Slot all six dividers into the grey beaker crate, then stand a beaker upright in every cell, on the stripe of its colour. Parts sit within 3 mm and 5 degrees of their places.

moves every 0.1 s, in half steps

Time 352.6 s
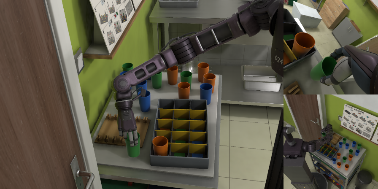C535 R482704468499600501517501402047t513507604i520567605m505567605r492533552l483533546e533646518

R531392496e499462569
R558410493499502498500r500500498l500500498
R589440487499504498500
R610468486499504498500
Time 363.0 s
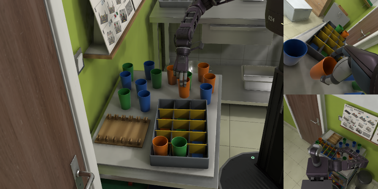C535 R538705554500600500478500403048t513509605i520569605m505569605r492534551l483533547e570642634

R474436430500522500500
R462462401500532500500t500516498i500497500r500500498l500500498
R455478386500538500500
R455486384500538500500
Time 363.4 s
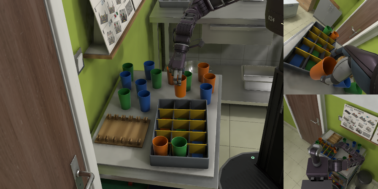C535 R531693537500600501459501409048t513509604i520569605m506569606r492534549l482533544e563649620

R455488384500538500500r500501499l500501499
R455488386498538501500
R458488387499538503500
R457488385501538502500
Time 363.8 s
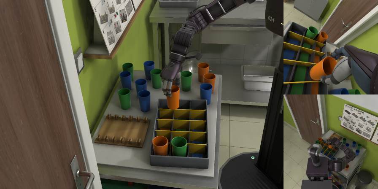C535 R522691514501600500436500423048t513509604i520569605m506569606r492534548l482534543e557655595

R457488385501538502500r500501499l500501499
R458488387501538502500
R460488391499536503500e494460370
R467490405499532503500e496448387
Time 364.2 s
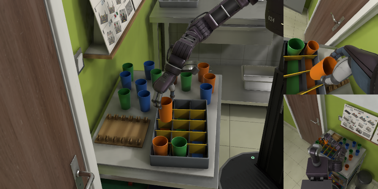C535 R514689494501600501420501440048t513509604i520569605m506569606r492535547l482535543e556652568

R475492432499524503500
R486496460501514502500
R495498485
hold
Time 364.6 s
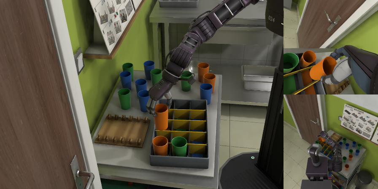C535 R509687482500600501412501452048t513509604i520569605m506569606r492535547l482535543e556645555

hold
hold
hold
R502514499
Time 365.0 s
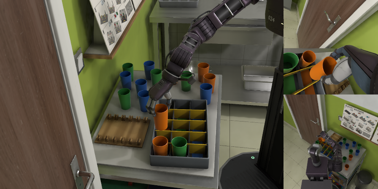C535 R509687482500600501412500452048t513509604i520569605m506569606r492535547l482535543e556645556

R504532498
R504562498497500499500
R504584498
R503590501
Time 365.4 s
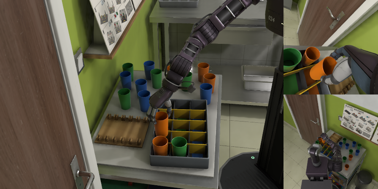C535 R509699482501600500412500452048t513509604i520569605m506569606r492535547l482535543e559649554

R504578500
R504554500
R504532498t501516498i499496500r499501500
R502514499
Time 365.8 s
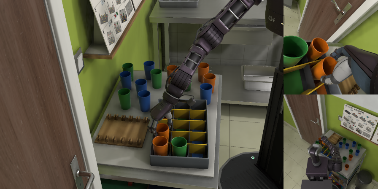C535 R509711482500600499412500452048t513509604i520569605m506569606r492535547l482535543e563652550

hold
R501502502
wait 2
Rt500508500i500498500m500494499
R503502501t499500500i500499500m500499500
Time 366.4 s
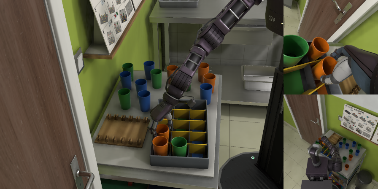C535 R509711482500600499412500452048t514509604i520569606m506569606r491536547l482535542e564652550

Rt500498500i500502500m500502500
Rt500496500i500505500m500504500
Rt500490500i500512500m500511500r500500501l500500501
Rt499489500i500511500m500513500r500500503l500498504
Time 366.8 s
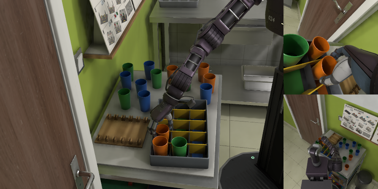C535 R509712482500600499412500452058t514504605i520575606m506574606r491536547l482535543e564652550

Rt499492500m500509500r500499504l500499503
Rr501497504l501498505
R502490499r500498504
R503476501r500499504l501499503
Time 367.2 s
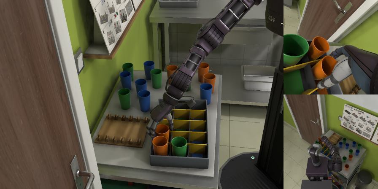C535 R509712482500600499412500452074t513496605i520582606m506582606r492534552l482533547e563652550

R506456513
R514438535l500500501e469506570
R526444565500498500500r500500501l500500501
R536468591
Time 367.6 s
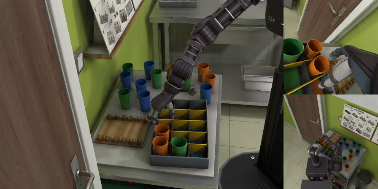C535 R511701488500600499413499452074t513496605i520582606m506582606r492534555l482533549e558654563

R539494603502498499500
R540504605502498499500
R541508607
R541508607
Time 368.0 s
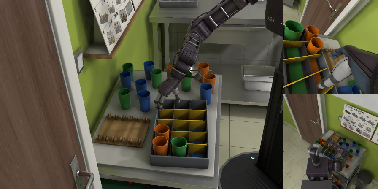C535 R519701509500600500413500450074t513496605i520582606m506582606r492534555l482532550e559659586

R541510607502498499500
R541510607e521490611
R540508605502498499500
R540508605
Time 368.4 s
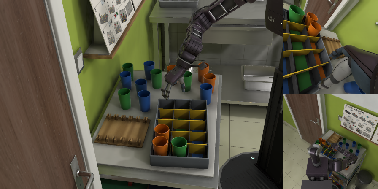C535 R526703531500600500414500449074t513496605i520582606m506582606r492534555l482532550e563658609

R540508605500498500500
R542508604500496500500
R540506605
R540506605
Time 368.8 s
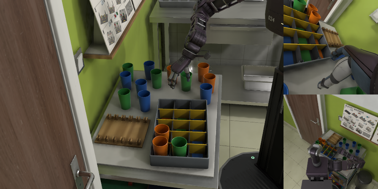C535 R534704552499600500415499448074t513496605i520582606m506582606r492534555l482532550e571650630

R539508603501498497500
R539508601
R533506584
R524504560
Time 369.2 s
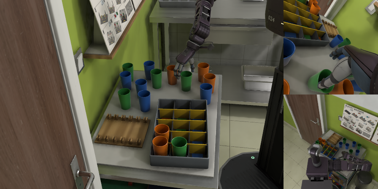C535 R542705572500600500415500447074t513496605i520582606m506582606r492534555l482532550e579636645

R513502533500498500500
R506500513
hold
hold
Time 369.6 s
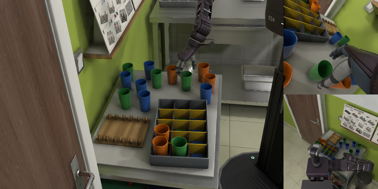C535 R543706577500600500416500446074t513496605i520582606m506582606r492534555l482532550e580631647

hold
hold
R499518498500502500500t500504500i500496500m500496500
R498536501
R498538501t500504500i500496500m500496500
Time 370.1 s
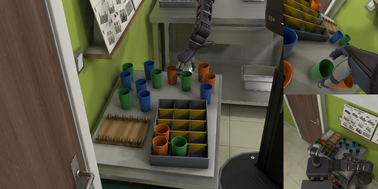C535 R543709577500600500415500447068t513499605i520579606m506580606r492534555l482532550e581633647

R500528500t500504500i500496500m500496500
R501516497t500504500m500496500
Rt500504500i500496500m500496500
Rt500504500i500496500m500495500
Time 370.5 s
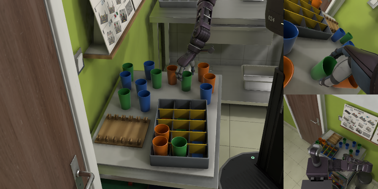C535 R543713577500600500415500447059t513503605i520575606m506575606r492534555l482532550e581636646

Rt500504500m500495500
Ri500496500m500495500
Rt500503500i500496500m500495500
Rt500503500i500496500m500495500
Rt499500500i500496500
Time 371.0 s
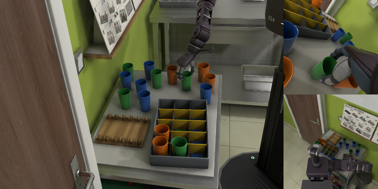C535 R543713577500600500415500447050t513507605i520570606m506569606r492534555l482532550e581636646

Rt500502500i500500499m500499499
Rt500508500i500498500m500497499r500500499l500500499
Rt501515499i500496500m500494499r500500497l501500498
Rt501516499i500494500m500493499
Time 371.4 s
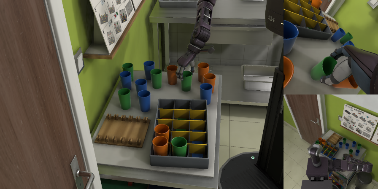C535 R543713577500600500415500447048t513508605i520569605m506568605r492534554l482532549e581636646

R501494497t501516498i499492499m499491498l501501498
R500482496m499490498r500500498l501500498
R496468482i499492499r500500498
R491456453503502501500r500500498l500500498
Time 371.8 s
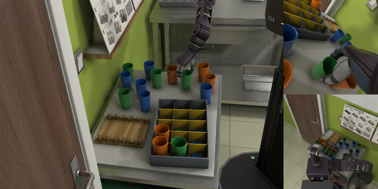C535 R543710576500600500415500447047t513509605i520568605m505567605r492534552l483533547e580635646

R488452426e471530467
R484454408500502500500t500516498r500500498l500500498
R480458401500504500500
R481460398
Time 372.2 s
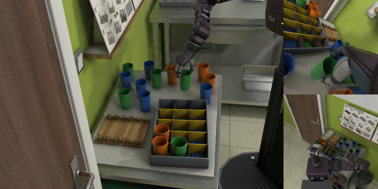C535 R539701560500600501414500449047t513508605i520568605m505567605r492533550l482533545e574644637

R481458398500502500500m501491498r500501498l500501499
R482458400498502501500
R483466402e449522411
R483482407500504500500e447504415
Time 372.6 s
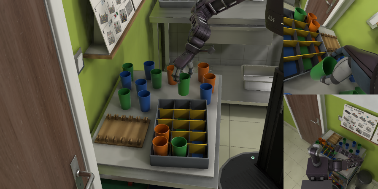C535 R536693540500600500413500450047t513508605i520568605m506567605r492534548l482534544e565653619

R486500423e458496429
R493518457e483502459
R499524485e499506487
R502516499
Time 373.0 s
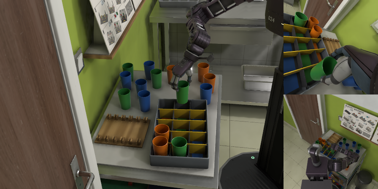C535 R533696530501600501413501451047t513508605i520568605m506567605r492534548l482534544e560653609

hold
hold
hold
R503516496
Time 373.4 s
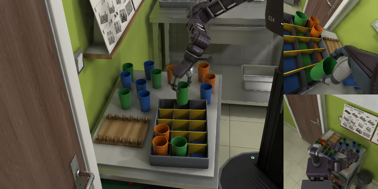C535 R533696530500600500413500451047t513508605i520568605m506567605r492534548l482534544e560653609

R501534497
R501556497
R501568497
R502558499499500503500
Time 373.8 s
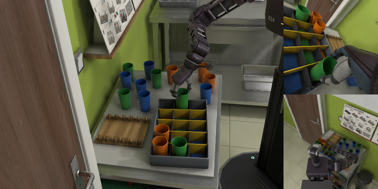C535 R533706529501600500413501451047t513508605i520568605m506567605r492534548l482534544e563657608

R502538499
R502518499
hold
hold
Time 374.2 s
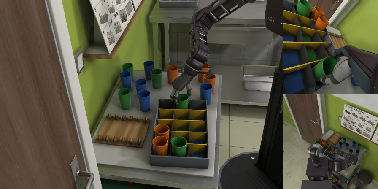C535 R533712529500600500413499451047t513508605i520568605m506567605r492534548l482534544e564659608

hold
Rt500508500i500497500m500496500
Rt499500500i500499500m500499500
Rt500498500i500502500m500502500
Rt500496500i500504500m500504500
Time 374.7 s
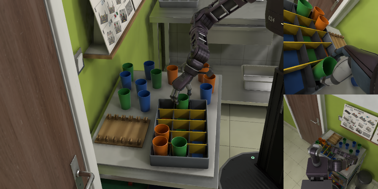C535 R533712529499600500413499451050t513506605i520568605m506568606r492534548l482534544e564659608

R502500499t500491500i500512500m500512500r500500502l500500501
Rt500488500i500513500m500514500l500499503
Rt500492500m500510500r500499505
Rt500498500i500504500r500500503l500499505
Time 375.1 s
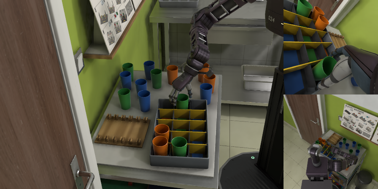C535 R533712529499600500413499451074t513495605i520582605m506582606r492534550l482533546e564659608

R502492499r500500502
R502478499r500500502
R501458511500498500500
R499440531500492500500
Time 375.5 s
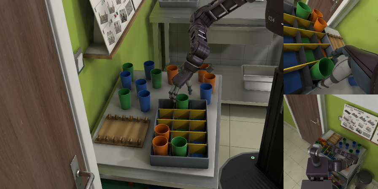C535 R533706531499600500413499450073t513497605i520583606m506582606r492534554l482532550e564658609

R498446561500486500500r500500502e493444570
R495470588502482499500
R496494604502480499500
R495506606500478500500
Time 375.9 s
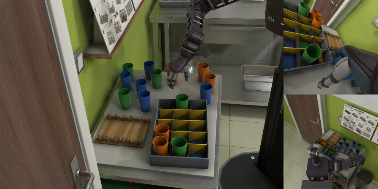C535 R532701549499600500420500440073t513497605i520583606m506582606r492534555l482533550e565646625

R495510606500478500500
R494510605500478500500
R493510607500478500500
R492512605501478497500
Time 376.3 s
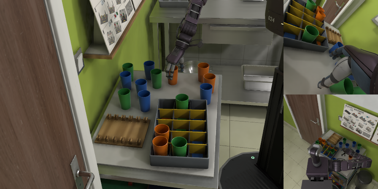C535 R530703571500600500431500428073t513497605i520583606m506582606r492534555l482533550e572633641

R494512605501480497500
R492510601500480500500
R494506587501482502500
R495504560501488502500
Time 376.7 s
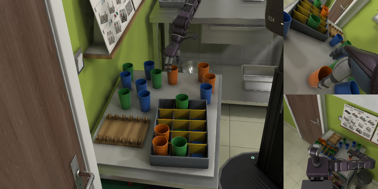C535 R529705588500600500439500420073t513497605i520583606m506582606r492534555l482533550e577622648

R497502532500492500500
R501502511
hold
hold
hold
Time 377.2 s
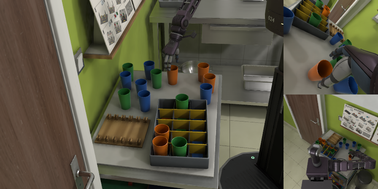C535 R528706593500600500442500418073t513497605i520583606m506582606r492534555l482533550e578621648

hold
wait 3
R502516495t500503500i500496500m499496500
R500534496
R501538497i500496500
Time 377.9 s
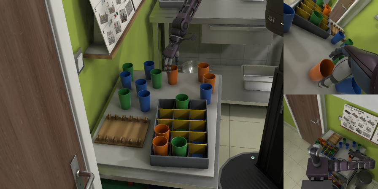C535 R528709593500600500442500418068t513499605i520579606m505580606r492534555l482533550e577623648

R501528497t500503500i500496500m500496500
R501516497m500496500
Rt500503500i500496500m500496500
Ri500497500m500495500
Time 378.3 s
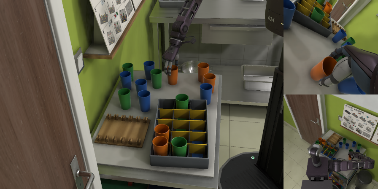C535 R528713593500600500442500418060t513502605i520575606m505575606r492534555l482533550e576625646

Rt500502500i500496500m500495500
R503498496t500502500i500496500m500495500
Ri500496500m500495500
Rt500502499i500496499m500494499
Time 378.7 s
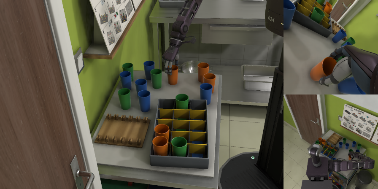C535 R528713593500600500442500418053t513504605i520570606m505569606r492534555l482533550e576625646

Rt500502499i500496499m500494499
Rt500508500i500496500m500498500
Rt500504500i500499500m500498499
Rt500510500i499496500m500496499r500500498l501501498
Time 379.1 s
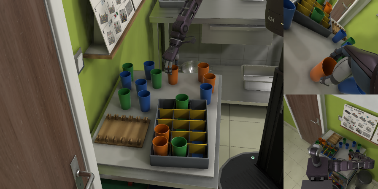C535 R528713593500600500442500418049t513506605i520568605m505567605r492534555l482533550e576625646

Rt500513500i499493500m500492498
R503494496r500500497
R502482495t500516499i499491499m500490498l500500498
R499470485r500500498
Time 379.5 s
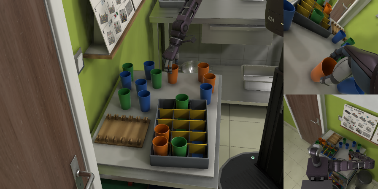C535 R528711592500600500442500418047t513506605i520566605m505566605r492534552l482533547e577624647

R495460456r500500498l500500498
R488456428500502500500i500493499r500500498l500500498
R484460410
R482464400500502500500r500500498l500501498
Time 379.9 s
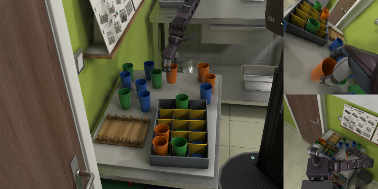C535 R525703578500600500442500419047t513506605i520566605m505565605r492534550l482533545e574626645

R483464398500502500500e462528461
R484464399500504500500e457528452
R482464400r499501498l500501499
R482466400
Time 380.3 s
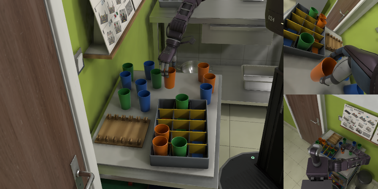C535 R521696558500600500440500420047t513506605i520566605m505565605r492534548l482535543e566632635

R482466400501502502500
R485466401
R484466404498504501500t501516498i499493499r500501499
R486470414
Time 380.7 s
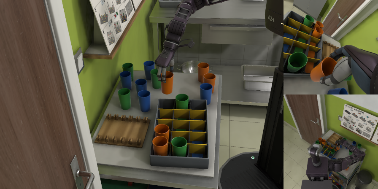C535 R518689539500600500438500421047t513506605i520566605m505565605r491535547l482535543e557638621

R490478436
R497484460
R500492482
hold
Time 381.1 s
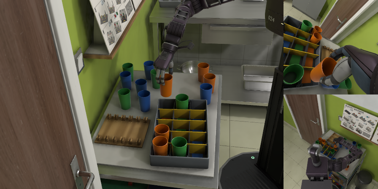C535 R517687532500600500438500421047t513506604i520566605m505565605r491535547l482535543e554639613

hold
hold
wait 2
R501498502
hold
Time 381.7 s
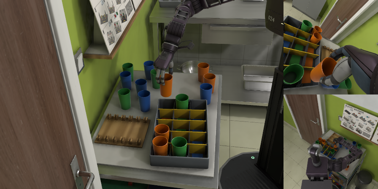C535 R516687532500600500438500421047t513506604i520566605m505565605r491535547l482535543e554639614

R503498501
hold
R504500498502500499500
hold
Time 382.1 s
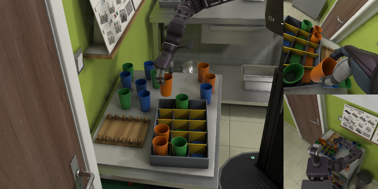C535 R517687532500600500438500421047t513506604i520566605m505565605r491535547l482535543e554639614

R503508496
R502524495
R502554495
R499580494e508532483
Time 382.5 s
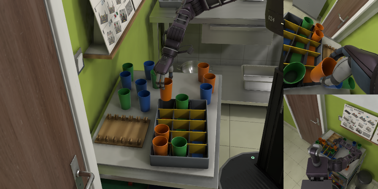C535 R516695532501600500438501421047t513506604i520566605m505565605r491535547l482535543e554641612

R502592495e509534481
R500584496
R503564496
R504542500
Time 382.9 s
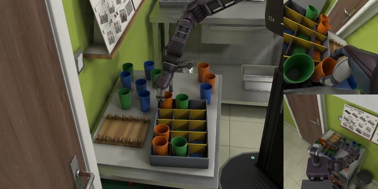C535 R516710531501600500438501421047t513506604i520566605m505565605r491535547l482535543e556648608

R503520501501500502500
hold
R502500499
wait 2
Rt501511499i499495499m500495499r500501500
